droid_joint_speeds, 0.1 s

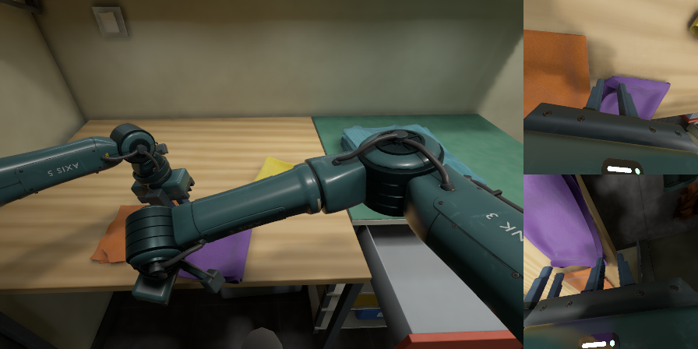R joints 85 -9 -103 93 -114 71 -155, 358 172 842, 26 20 -94, -96 15 -23, 22. L joints 76 44 -87 90 -92 72 38, 513 182 842, 5 -24 -97, -10 -97 23, 25. Torso joints 358. Base. Head 0 40. Camera 114 0 1296, 77 0 -64, 0 -100 0

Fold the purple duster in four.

[0.09, 0.24, 0.23, 0.32, 0.13, 0.23, 0.66, 0.78, 0.19, 0.01, 0.01, 0.08, 0.00, 0.27, 0.02, 0.77, -0.001, 0.000, 0.000, 0.00, 0.00, 0.00]
